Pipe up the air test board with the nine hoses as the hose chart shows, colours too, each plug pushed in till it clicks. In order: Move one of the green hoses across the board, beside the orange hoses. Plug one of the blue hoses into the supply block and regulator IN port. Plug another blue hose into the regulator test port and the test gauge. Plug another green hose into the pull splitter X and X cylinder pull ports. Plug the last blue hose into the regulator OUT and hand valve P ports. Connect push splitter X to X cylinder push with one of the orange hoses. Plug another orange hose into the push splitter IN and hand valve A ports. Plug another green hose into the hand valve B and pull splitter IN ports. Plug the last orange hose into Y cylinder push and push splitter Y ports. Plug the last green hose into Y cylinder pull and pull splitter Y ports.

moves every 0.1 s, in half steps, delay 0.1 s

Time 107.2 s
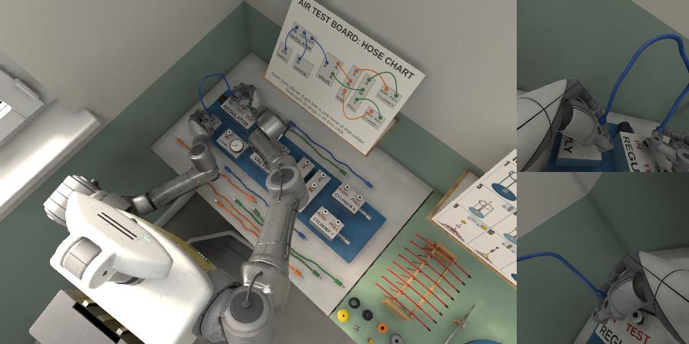C571 R452805429409530527529504595000t518540621i519562623m507549568r489547560e502744318 L433810412546552572585498447000t518459620i519439622m507452568r489453560e364793311

Rt501527486 Lt502476489
Rt501527486 Lt502476489
R501502494t501527486 Lt501476489
R503490494t501527486 Lt501476490
R501480494t501527486 Lt501476490
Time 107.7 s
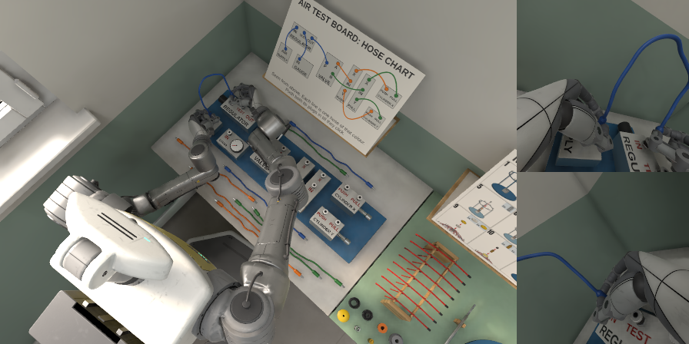C571 R451805429409531527530504595000t518540621i519562623m507549568r489547560e503744318 L433810412546552572585498447000t518459620i519439622m507452568r489453560e364793311

R501482496t501527485 Lt501476490
Rt501527485 Lt501476490
R499494496t501527485 Lt501476489
Rt501527485 Lt501476489
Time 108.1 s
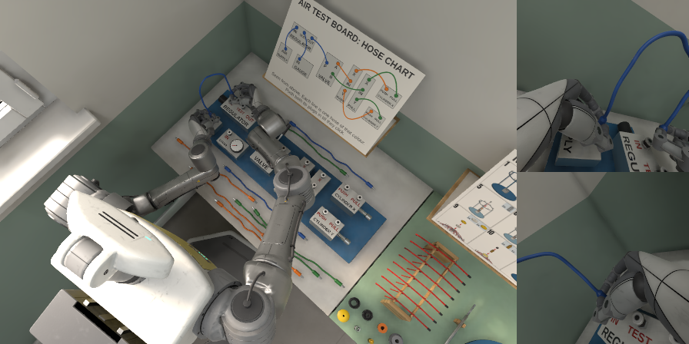C571 R452803429409531527530504595000t518540621i519562623m507549568r489547560e507743317 L433810412546553571585498447000t518459620i519439622m507452568r489453560e364793311

Rt501527485 Lt501476489
Rt501527485 Lt501476490
R501500496502500502500t501527485 Lt501476490
R503502496501500504500t501527485 Lt501476490
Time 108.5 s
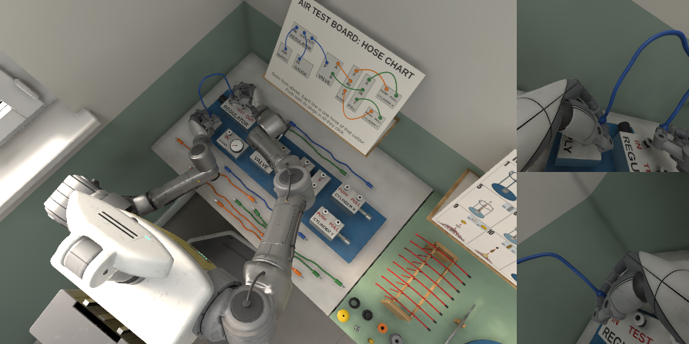C571 R452802429409531527530504595000t518540621i519562623m507549568r489547560e507743317 L433810412546552571585498447000t518459620i519439622m507452568r489453560e364793311

R503506496499500506500t501527485 Lt501476489
R503504496t501527485 Lt501476489
R500504498t501527485 Lt501476489
R500506498t501527485 Lt501476490
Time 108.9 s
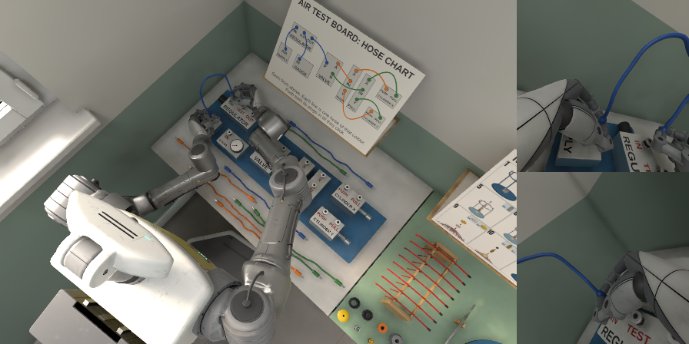C571 R452803429408528527529505595000t518540621i519562623m507549568r489547560e505743318 L433810412546552571585498447000t518459620i519439622m507452568r489453560e364793311

R501508496t500527485 Lt501476490
R501508496t500527485 Lt501476490
R501510496t500527485 Lt501476489
Rt500527485 Lt501476489
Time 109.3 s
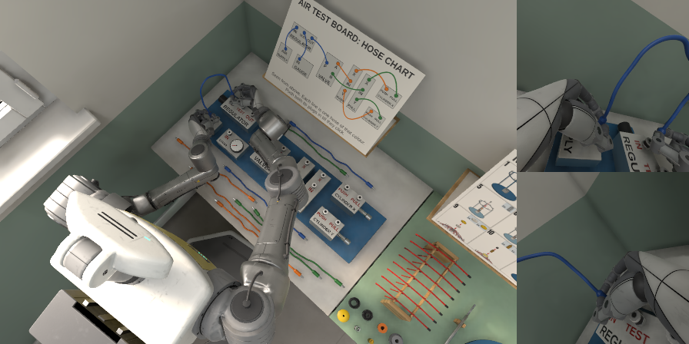C571 R452805429408527527529505595000t518540621i519562623m507549568r489547560e502744318 L433810412546552571585498447000t518459620i519439622m507452568r489453560e364793311

Rt500527485 Lt501476489
Rt500527485 Lt501476490
Rt500527485 Lt501476490
Rt500527485 Lt501476490
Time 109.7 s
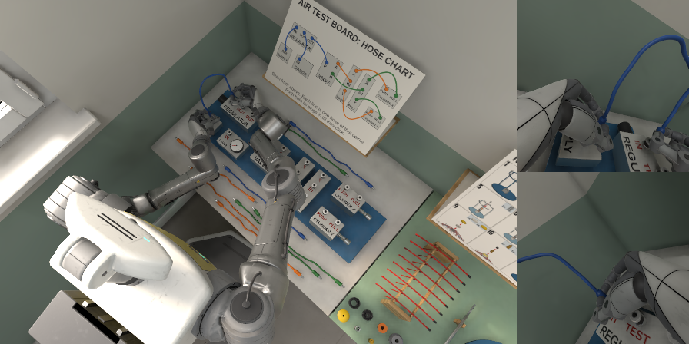C571 R452805429408528527529505596000t518540621i519562623m507549568r489547560e500745318 L433810412546552572585498447000t518459620i519439622m507452568r489453560e364793311

R503506494t500527485 Lt501476489
R501502494t500527485 Lt501476489
R501498496t500527485 Lt501476489
R498498498t500527485 Lt501476490
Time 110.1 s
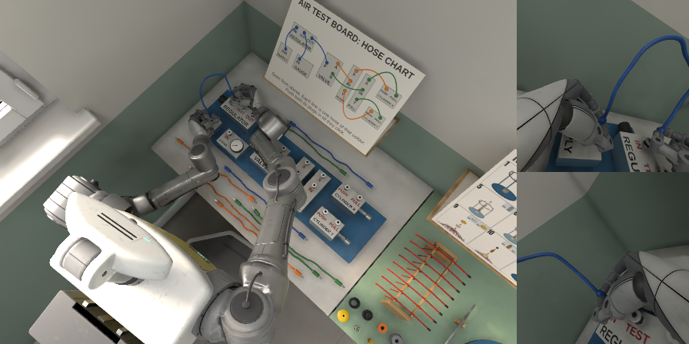C571 R452805429408528527529505595000t518540621i519562623m507549568r489547560e501745318 L433810412546552572585498447000t518459620i519439622m507452568r489453560e364793311

Rt500527485 Lt501476490
R497502495t500527485 Lt501476490
R499504496t500527485 Lt501476489
R499506496t500527485 Lt501476489
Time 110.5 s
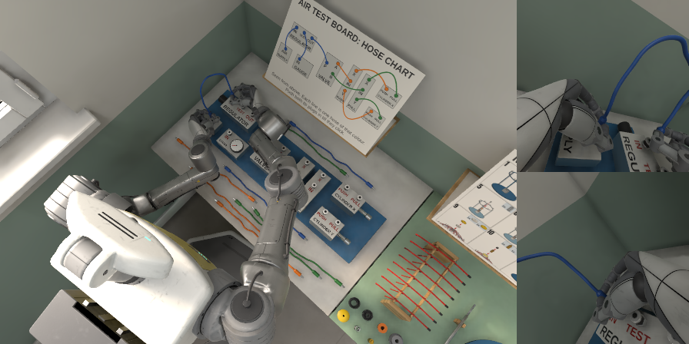C571 R452805429408528527529505595000t518540621i519562623m507549568r489547560e502744318 L433810412546552571585498447000t518459620i519439622m507452568r489453560e364793311

R499508496t500527486i505476486 Lt501476489
Rt500526486 Lt501476490
Rt500526486 Lt501476490
Rt500526486 Lt501476490
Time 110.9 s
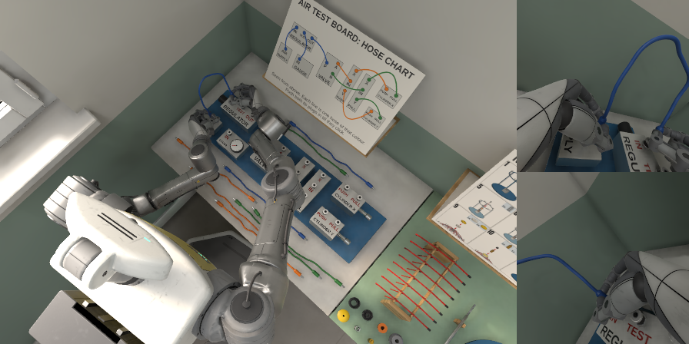C571 R452805429408528527529505595000t518540621i519562623m507549568r489547560e500745318 L433810412546552572585498447000t518459620i519439622m507452568r489453560e364793311

Rt500526486 Lt501476489
Rt500526486 Lt501476489
R501504494t500526486 Lt501476489
R503492494t500526486 Lt501476490
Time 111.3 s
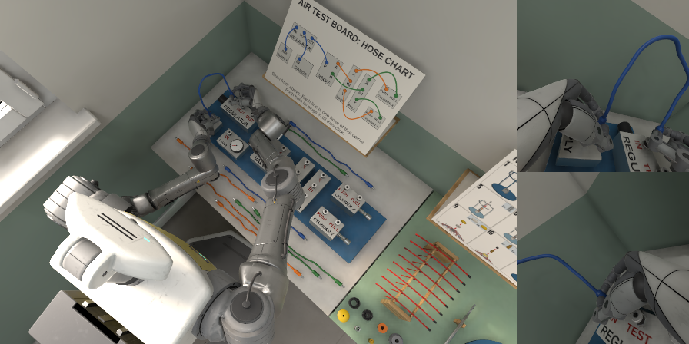C571 R451805429408528527529505595000t518540621i519562623m507549568r489547560e500745318 L433810412546552572585498447000t518459620i519439622m507452568r489453560e364793311

R503480496t500526486 Lt501476490
R501480496t500526486 Lt501476490
R499488496t500526486 Lt501476490
Rt500526486 Lt501476490
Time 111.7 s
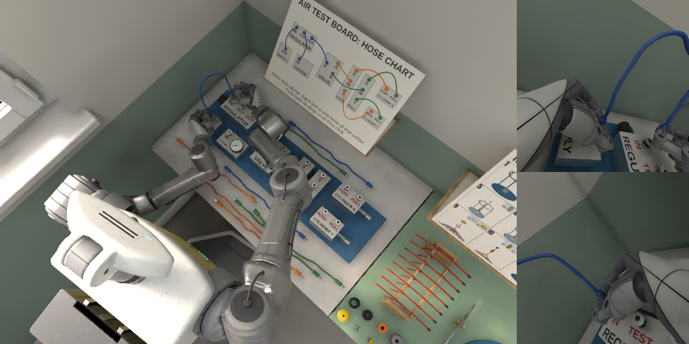C571 R452803429408528527530505595000t518540621i519562623m507549568r489547560e505743318 L433810412546553571585498447000t518459620i519439622m507452568r489453560e364793311

Rt500526486 Lt501476489
Rt500526486 Lt501476489
R501498496t500526486 Lt501476490
R502500492498500502500t500526486 Lt501476490
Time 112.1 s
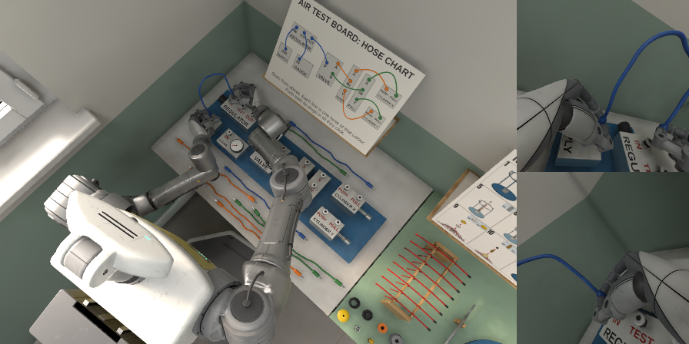C571 R452802429408528527530505595000t518540621i519562623m507549568r489547560e505743318 L433810412546552571585498447000t518459620i519439622m507452568r489453560e364793311

R502504490495500503500t500526486 Lt501476490
R503506493t500526486 Lt501476490
R503506496t500526486 Lt501476490
R498506498t500526486e487514495 Lt501476489
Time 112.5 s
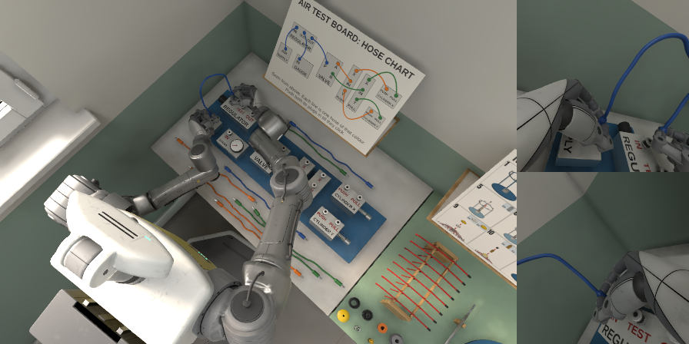C571 R452804428407527526529508595000t518540621i519562624m507549568r489547560e505743318 L433810412546552571585498447000t518459620i519439622m507452568r489453560e364793311

R498506498t500526486e485516493 Lt501476489
R501508496t500526486e483514495 Lt501476490
R501508494t500526486e484508499 Lt501476490
R501508494t500526486 Lt501476490
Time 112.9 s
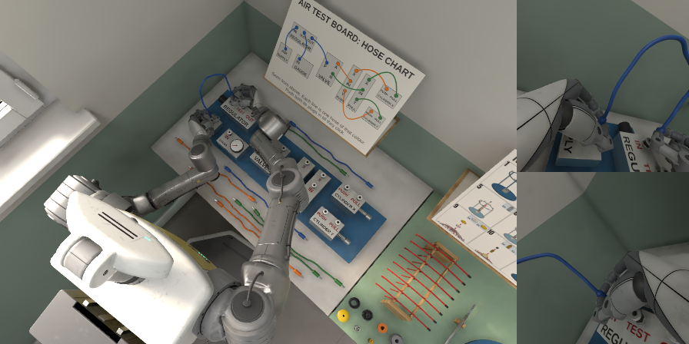C571 R452805429407527526529508595000t518540621i519562624m507549568r489547560e503746317 L433810412546552571585498447000t518459620i519439622m507452568r489453560e364793311

Rt500526486 Lt501476489
R503508496t500526486 Lt501476489
Rt500526486 Lt501476490
Rt500526486 Lt501476490
